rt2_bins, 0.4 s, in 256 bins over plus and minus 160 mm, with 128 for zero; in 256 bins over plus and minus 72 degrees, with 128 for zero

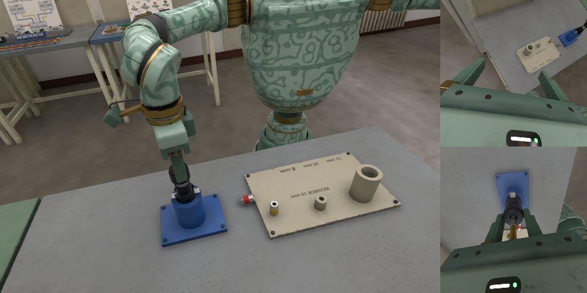R 571 -420 1025, 0 -1 -100, -97 -24 0, 39. L 437 225 1224, 56 -38 -73, -55 -84 2, 110. Base. Camera 943 -342 1363, -78 2 -62, 9 99 -9

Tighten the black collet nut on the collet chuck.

0 128 128 127 128 128 46 255 128 128 128 128 128 128 0 128 128 128
